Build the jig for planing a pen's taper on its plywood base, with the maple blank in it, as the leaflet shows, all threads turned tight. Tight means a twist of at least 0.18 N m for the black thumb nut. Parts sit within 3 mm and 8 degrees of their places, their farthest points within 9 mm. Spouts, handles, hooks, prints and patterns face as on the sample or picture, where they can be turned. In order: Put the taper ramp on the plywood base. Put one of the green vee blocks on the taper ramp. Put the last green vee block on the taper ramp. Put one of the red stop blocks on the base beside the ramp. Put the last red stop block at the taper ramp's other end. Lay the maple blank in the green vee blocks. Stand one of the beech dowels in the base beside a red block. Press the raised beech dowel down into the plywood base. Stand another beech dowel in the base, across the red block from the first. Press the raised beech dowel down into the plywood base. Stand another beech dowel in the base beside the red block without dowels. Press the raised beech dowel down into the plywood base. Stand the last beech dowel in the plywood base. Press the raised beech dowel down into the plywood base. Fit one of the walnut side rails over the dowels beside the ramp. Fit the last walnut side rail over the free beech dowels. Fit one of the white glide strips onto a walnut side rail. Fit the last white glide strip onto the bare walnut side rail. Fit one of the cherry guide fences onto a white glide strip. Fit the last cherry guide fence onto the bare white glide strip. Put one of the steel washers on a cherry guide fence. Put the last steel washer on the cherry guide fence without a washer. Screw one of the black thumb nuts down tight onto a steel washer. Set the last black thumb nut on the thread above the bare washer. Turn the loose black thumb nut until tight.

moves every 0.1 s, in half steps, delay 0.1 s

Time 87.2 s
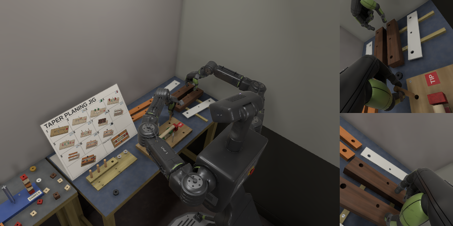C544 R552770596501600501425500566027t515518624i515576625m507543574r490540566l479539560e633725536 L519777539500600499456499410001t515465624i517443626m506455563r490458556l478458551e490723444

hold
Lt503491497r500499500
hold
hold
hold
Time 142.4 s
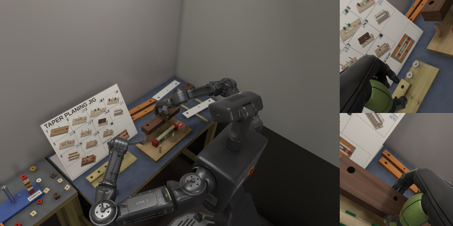C544 R504767519499600501425499566047t515514625i524576625m506576625r490543556l478541551e591724539 L457770453500600500533500406017t515475624i515432625m506456575r490460566l478461560e460725353

R500496496
hold
hold
hold
hold
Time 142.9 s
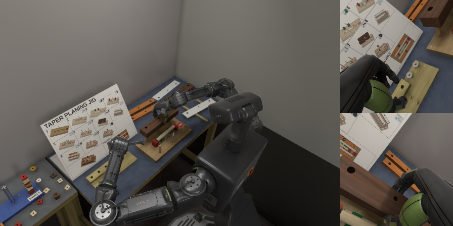C544 R503768518499600501425499566047t515514625i524576625m506576625r490543556l478541551e590724539 L457769453500600500533500406017t515475624i515432625m506456575r490460566l478461560e460725353

R503496501
R505496502
hold
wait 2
R502496499
R501500497499502498500
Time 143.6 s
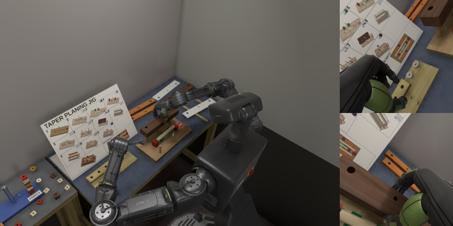C544 R503768518499600501425499566047t515514625i524576625m506576625r490543556l478541551e591725539 L457769453500600500533500406017t515475624i515432625m506456575r490460566l478461560e460725353

R501504497
R502506499
R502504499
R503504501
R503506501
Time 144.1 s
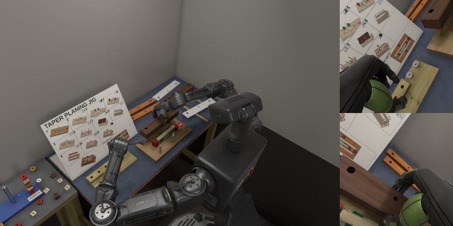C544 R503770518500600500425500566047t515514625i524576625m506576625r490543556l478541551e590726538 L457769453500600500533500406017t515475624i515432625m506456575r490460566l478461560e460725353

R503506501
R502506499
R502506499
R502506499
R502506499
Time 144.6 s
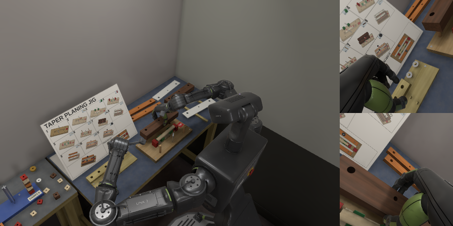C544 R503773518500600500425500566047t515514625i524576625m506576625r490543556l478541551e591727538 L457769453500600500533500406017t515475624i515432625m506456575r490460566l478461560e460725353

R502506499
R502504499
R502506499
R502496499
hold
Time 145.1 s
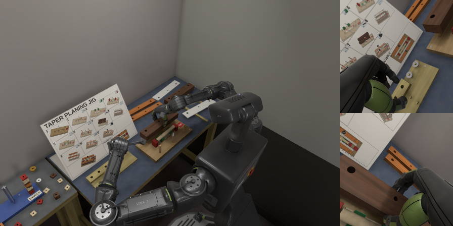C544 R503775518500600501425500566047t515514625i524576625m506576625r490543556l478541551e591728538 L457769453500600500533500406017t515475624i515432625m506456575r490460566l478461560e460725353

hold
hold
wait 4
R502500499
R502504499
R502508499
